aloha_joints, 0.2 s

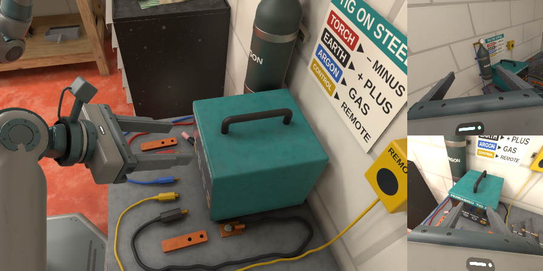R joints 44 30 -57 137 -165 89 55, 590 -47 246, 76 33 -56, 36 -93 -5, 72. L joints -2 33 43 137 -101 67 -19, 512 409 404, 91 -41 -10, -42 -90 -11, 128. Torso joints 834. Camera 590 -384 670, 10 63 -77, 99 -14 1
[-0.028, 0.584, 0.756, 2.397, -1.769, 1.169, -0.324, 1.00, 0.765, 0.520, -1.001, 2.385, -2.879, 1.546, 0.958, 0.56, 0.834]

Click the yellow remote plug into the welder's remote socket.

[-0.028, 0.584, 0.757, 2.397, -1.769, 1.170, -0.324, 1.00, 0.970, 0.590, -1.273, 2.375, -2.861, 1.506, 1.209, 0.56, 0.834]
